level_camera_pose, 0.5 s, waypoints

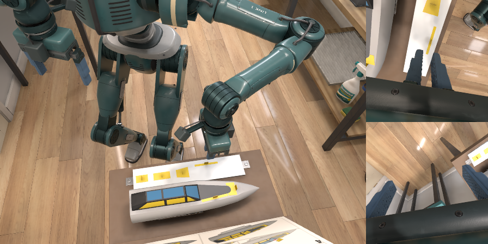R -285 461 465, 0 100 0, 96 0 -29, 110. L 63 644 358, -4 100 -1, -19 0 98, 15. Base. Camera 743, -1 82 58, 100 1 0
R429615366500600500596500471110 L516661339496600499481500598015 B500500500

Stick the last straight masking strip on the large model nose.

L515680342500600500485500599015
